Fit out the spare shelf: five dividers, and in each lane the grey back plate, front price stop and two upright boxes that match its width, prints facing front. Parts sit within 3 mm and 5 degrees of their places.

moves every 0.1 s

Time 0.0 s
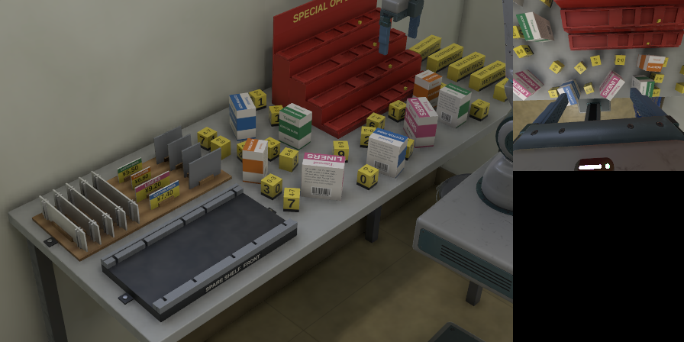C536 R589719679500600499568500573110e627630606

hold
B497500504
B490500515
B479499532
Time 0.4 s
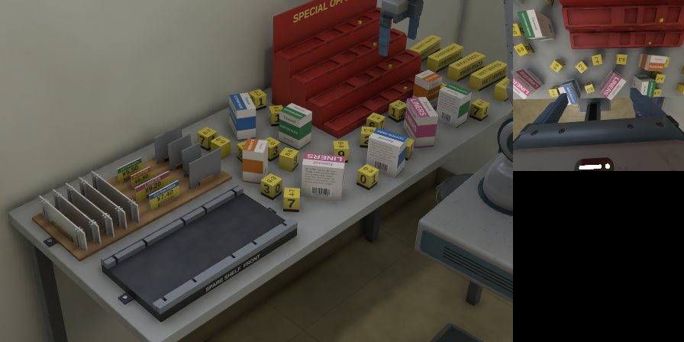C536 R588720676500600499567500575110e628630605

R500499498 B468499550
B460498562
B454497570
B450496576
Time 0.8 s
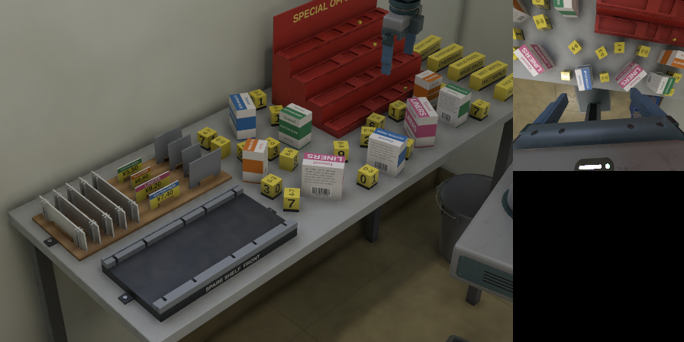C536 R585720652500600499552500585110e636630591

R500500499 B449496577
B451496573
B455497566
R500500501 B462498556
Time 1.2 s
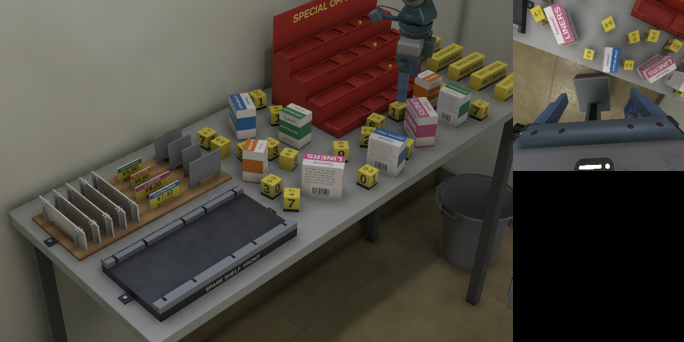C536 R588719624500600500534500594110e650630575

B470498544
R500500502 B480499530
B491499514
R500501502 B502499505
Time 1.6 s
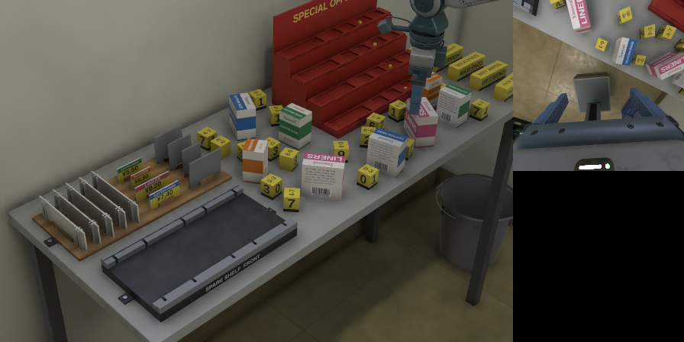C536 R590719615500600500527500596110e658630568

R499501502 B511499511
B520500523
R499500499 B528500536
B536501546
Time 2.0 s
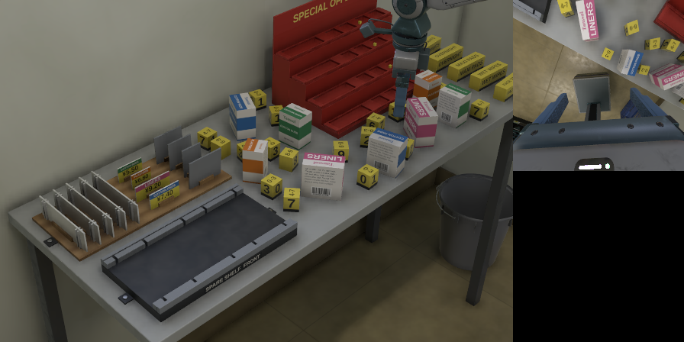C536 R579719611500600499522500598110e650630569

B544502553
R499500500 B551503562
B557504568
R499500499 B562504573
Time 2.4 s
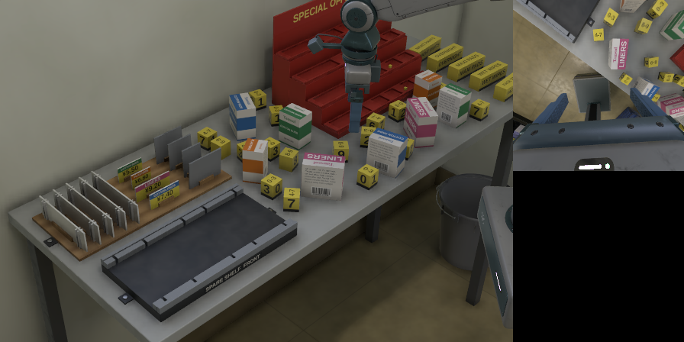C536 R551719595501600500505500600110e630630566

B567505577
B571506581
B574507586
B576507586
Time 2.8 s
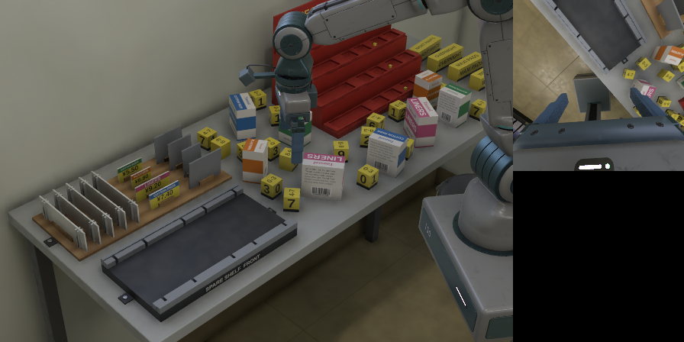C536 R517719566501600500482500598110e602630556

R500500499 B577507585
B576507584
B575507583
B573507580
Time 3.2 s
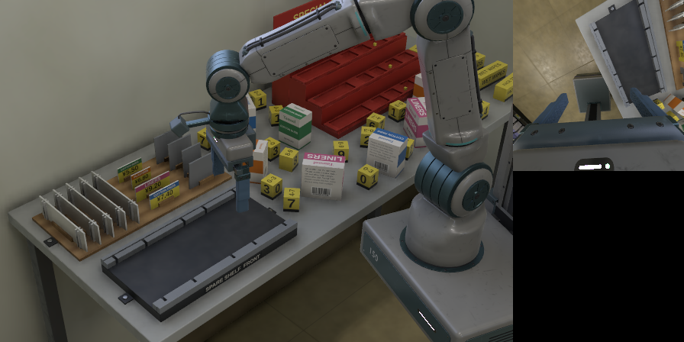C536 R490719528501600500459500591110e575630539

B570506576
B566506571
B561505565
B555504558
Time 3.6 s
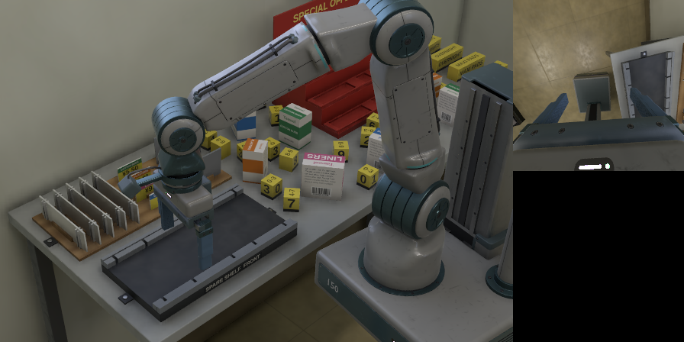C536 R474719491501600500441500581110e555630518

R500500501 B548503550
B541503544
B534502536
B526502526
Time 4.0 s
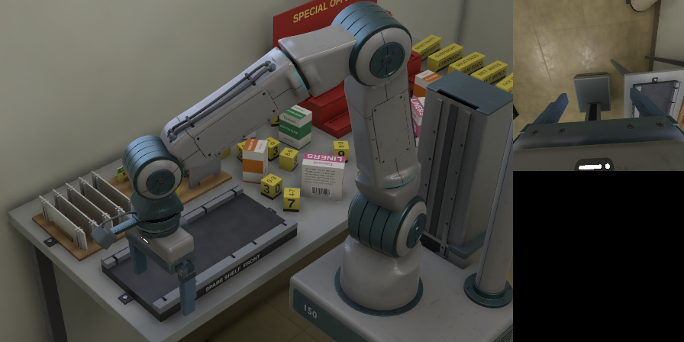C536 R469720468501600500431500573110e544630503

B517502514
R500499502 B508501506
hold
hold
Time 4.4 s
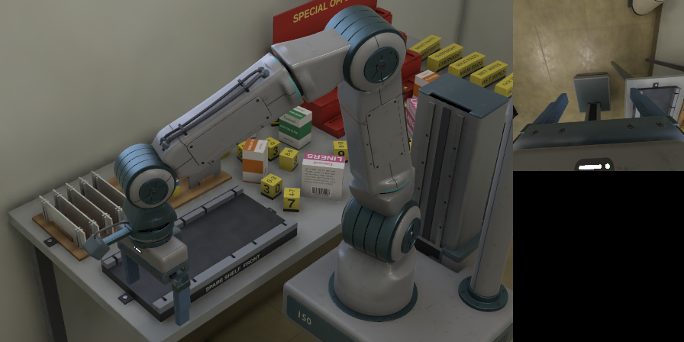C536 R467719464501600500430500572110e541630499

hold
hold
hold
hold
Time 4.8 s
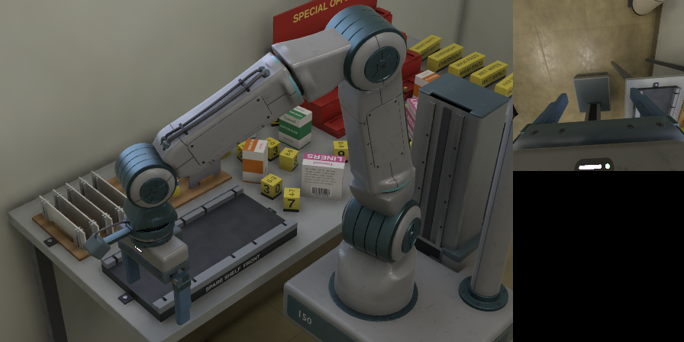C536 R467719464501600500430500572110e541630499

hold
hold
hold
R497494510500503500500 B500500500
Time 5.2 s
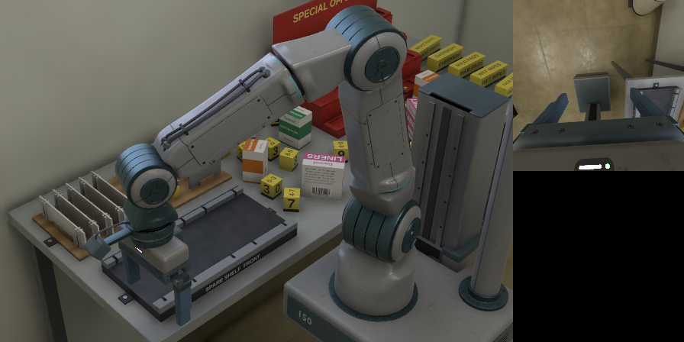C536 R467719464501600500430500571110e542630499

R493489522500507500500
R488491538500512500500
R486498549500516500500
R483505555500518500500
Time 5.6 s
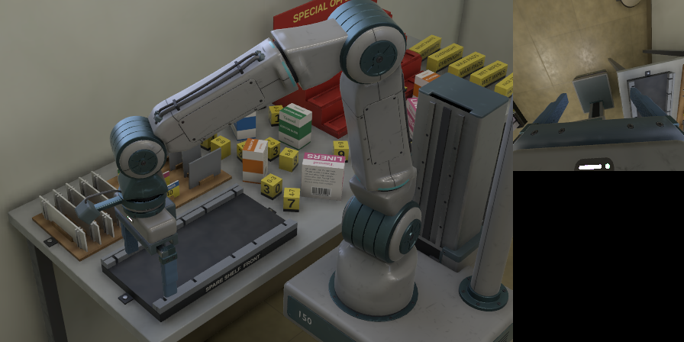C536 R462717480501600500444500583110e542629503

R483508556500519500460
R483510556500519500460
R483511555501518500460
R483512555501518500460
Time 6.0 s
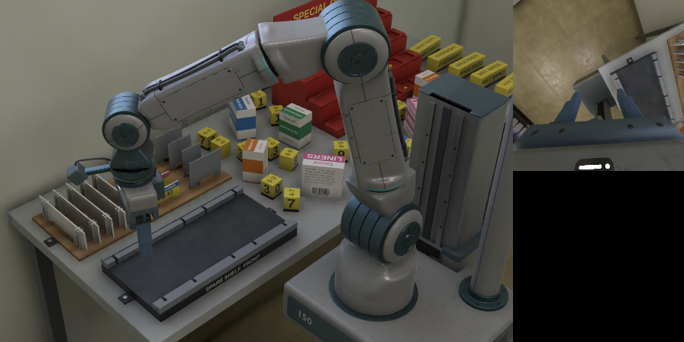C536 R455721503501600500467500594051e538630505

R483513555500518500460
R483514555500518501485
R483515555501518501500
R484516554501518500500
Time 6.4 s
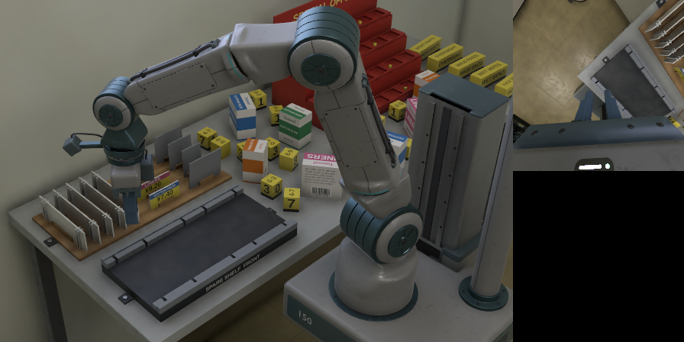C536 R449727525500600500493500600020e528633504

R484516554500518500500
R483517554500518500500
R483517554500518501500
R484518554500517501500e461521509
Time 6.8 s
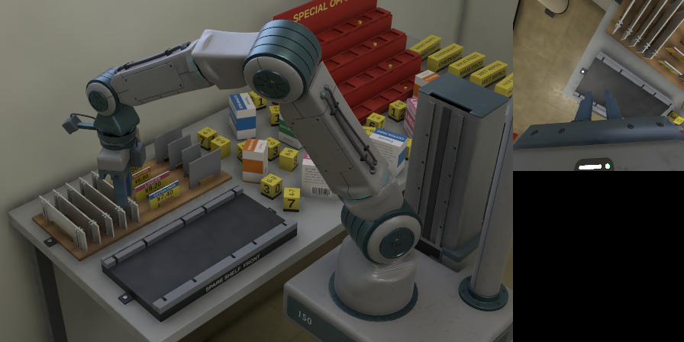C536 R442734546500600499518501598020e513639506

R484519554501517500500e461523512
R484520553501517500500e462525517
R484520552500518501500e464526522
R484521553500518501500e466528525
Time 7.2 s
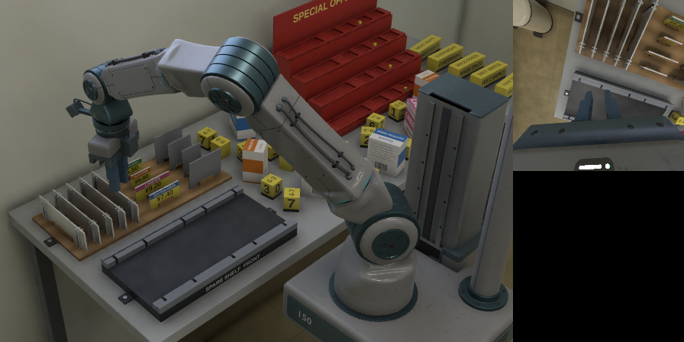C536 R435742568500600499541501591020e498649513

R484522552500517501500e467530528
R484524551500517500500e470533531
R485525550500516500500e473535532
R486528548501516501500
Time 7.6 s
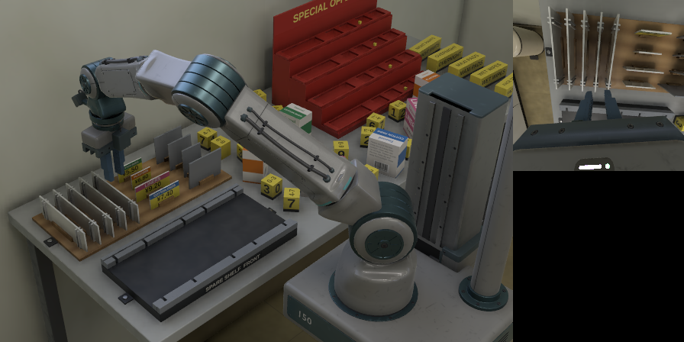C536 R429752589500600499561500579020e485663525

R486530545501515501500
R490530534500511501500
R493526521500507500500
R497515509
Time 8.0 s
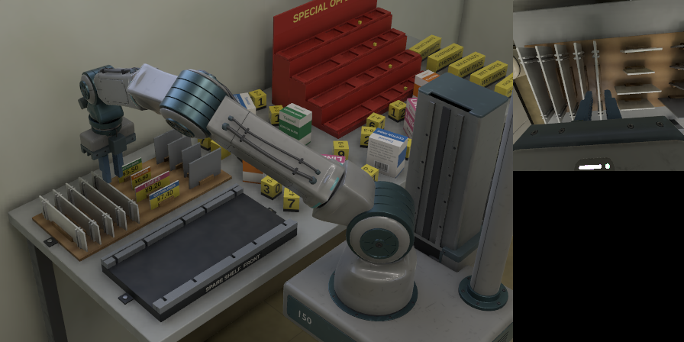C536 R425763601500600499572500569020e478675536

hold
hold
R500499500500500501500
R500500500
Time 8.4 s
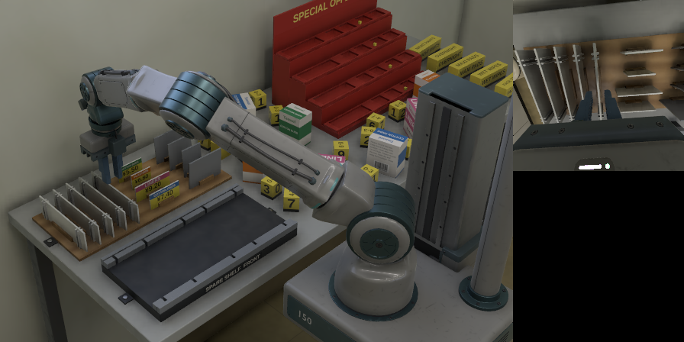C536 R425763601499600500572501569020e478676537

hold
R500503500
R499507500
R499512500
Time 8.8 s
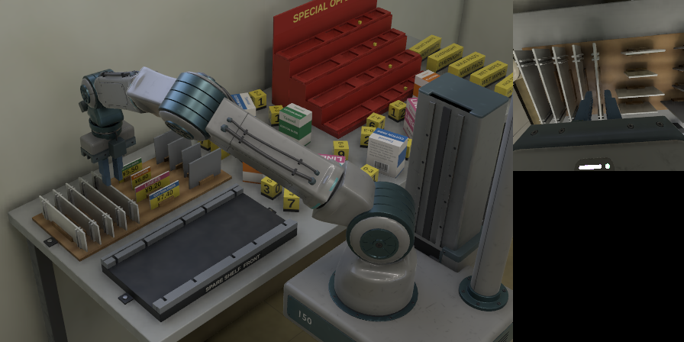C536 R424765601499600500572501569020e477677537

R499516500
R500518500
R500520500
R500517500
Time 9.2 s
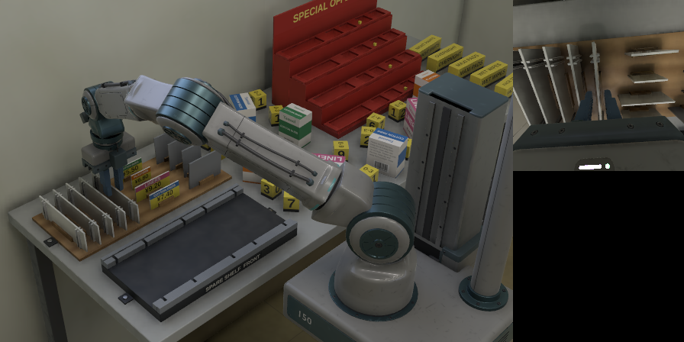C536 R424773601499600500572501569020e476680538

R500511500
R500506499
hold
hold
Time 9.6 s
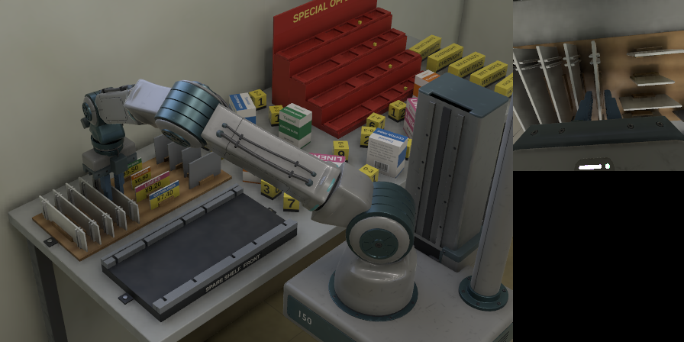C536 R424775601499600500572501569020e475682538

hold
R500499500500500500480
hold
hold
R500500500
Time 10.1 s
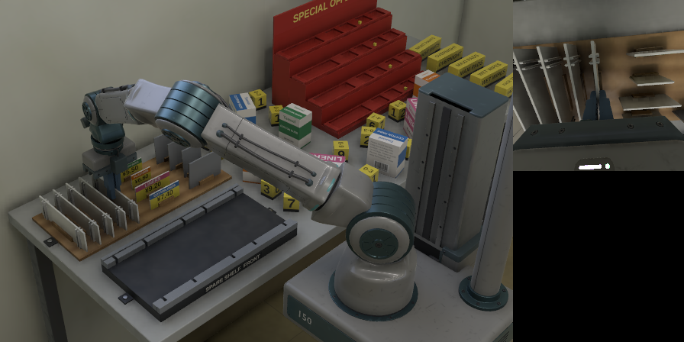C536 R424775601499600500572501569003e475682538

hold
hold
R500487500
R502474500
R510468499
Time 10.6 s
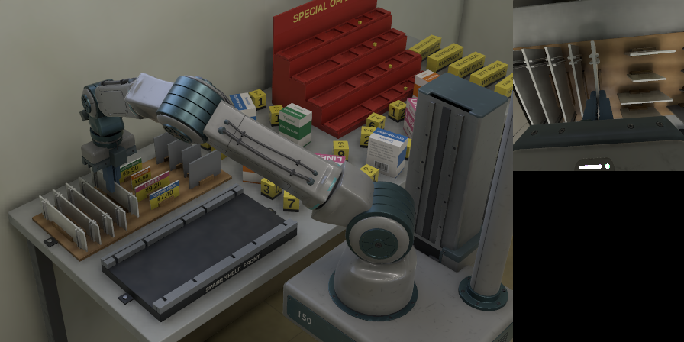C536 R425769601499600500572501569003e477679538

R521472497
R535476496501500500500e516469484
R545479495
R551484494501500500500
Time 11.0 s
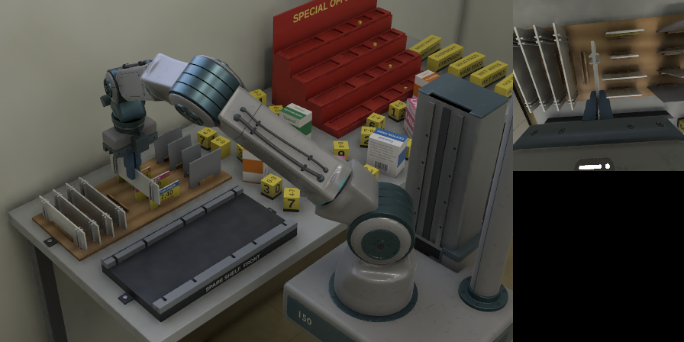C536 R439759600498600501572501569003e483667533

R553487494
R554491494500500500500
R553493493500500500500
R553495494501500500500
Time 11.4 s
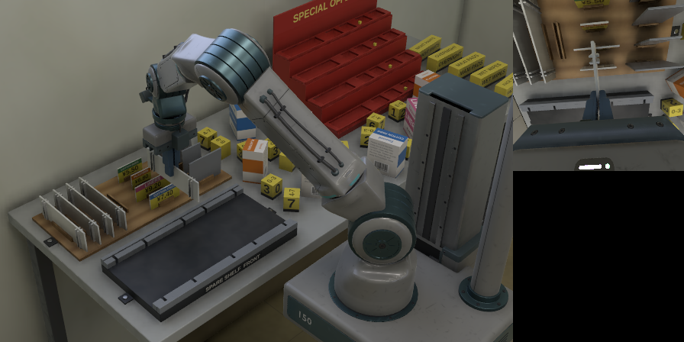C536 R461756597498600501572501569003e494653529

R554497494
R555499494501500500500
R554501494e527480498
R554503494500500501500e525482500
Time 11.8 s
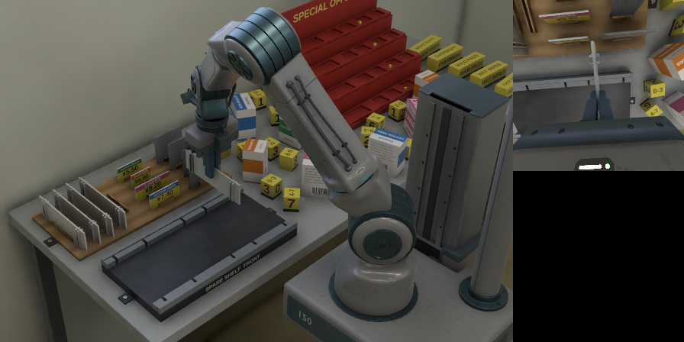C536 R483756595497600503572500569003e506644528

R553506494e525484503
R551510495501501500500
R545515495
R532519496
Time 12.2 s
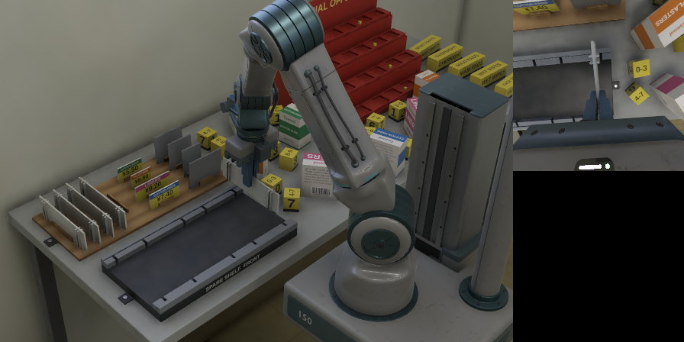C536 R502761592496600504573500569003e515639530

R519519498500500500500
R508513499
hold
hold
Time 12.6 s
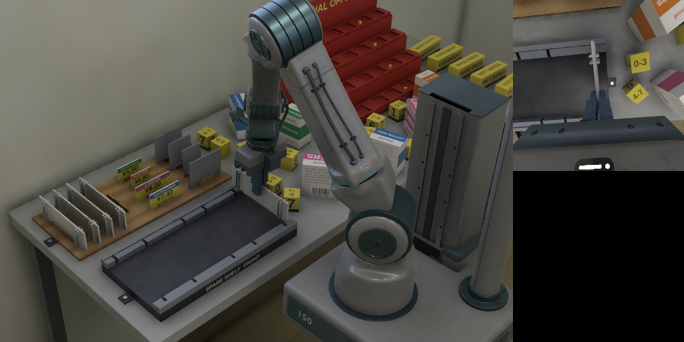C536 R506765592496600504573500569003e515639533

hold
hold
R500501500
R499503499
R499505499
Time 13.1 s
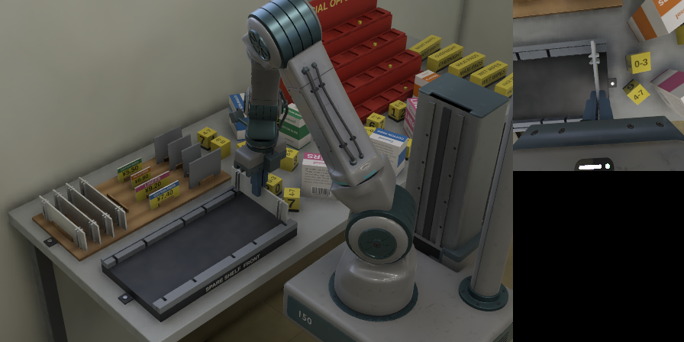C536 R505766592496600504573500569003e515640534

R500506499
R501506499
R501506499
R500506499499500499500
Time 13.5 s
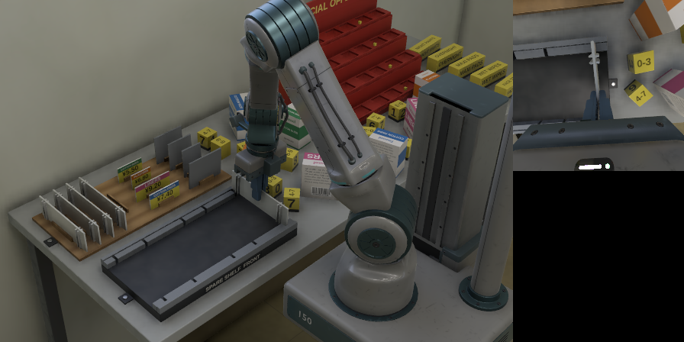C536 R505768592496600504573500569003e514640535

R500507500
R499508501497500498500
R500508501497500497500
hold
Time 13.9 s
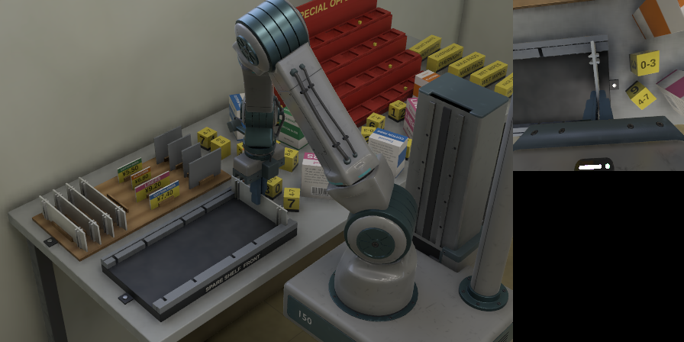C536 R505771592499600500573500569003e510643537

hold
R500500500
hold
hold
R500500500500500500517
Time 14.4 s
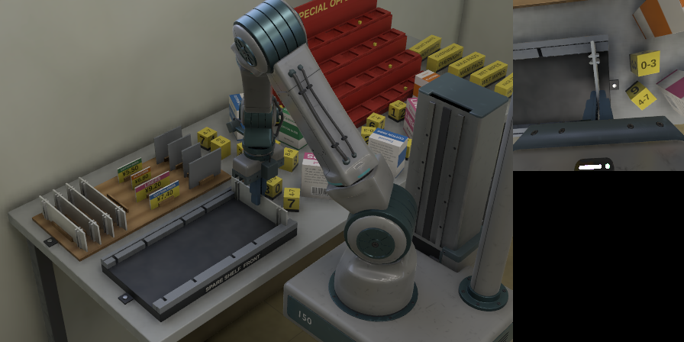C536 R505771592500600500573500569003e509644537

hold
hold
hold
hold
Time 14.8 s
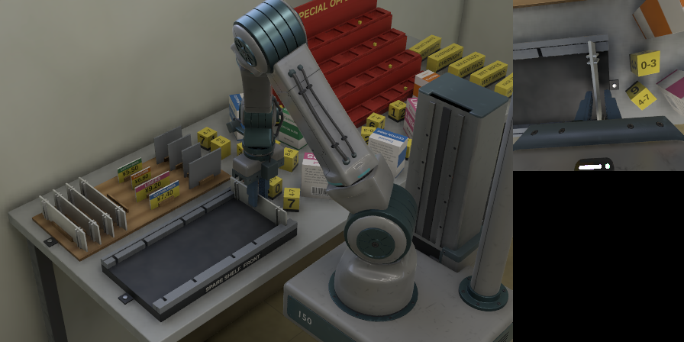C536 R505771592500600500573500569020e509644537

hold
R500485500
R499471500
R493465500
